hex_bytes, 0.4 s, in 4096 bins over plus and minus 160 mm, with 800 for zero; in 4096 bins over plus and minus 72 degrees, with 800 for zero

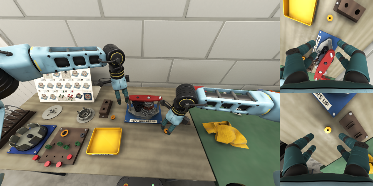R 159 458 225, -1 100 0, 75 0 67, 61, tips 19 -39 131, 19 39 131, -19 38 131, -19 -38 131. L -97 363 338, 0 100 0, -35 0 94, 53, tips 19 35 131, 19 -34 131, -19 -34 131, -19 34 131. Base. Head -2 45. Camera 562, 0 70 71, 100 0 0

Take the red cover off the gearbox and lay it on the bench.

7FD80A6E08008009B574E8008008008008008008008008008008008003E57B98357FE7FE99B850800800800800800800800800800800800800800800800800800
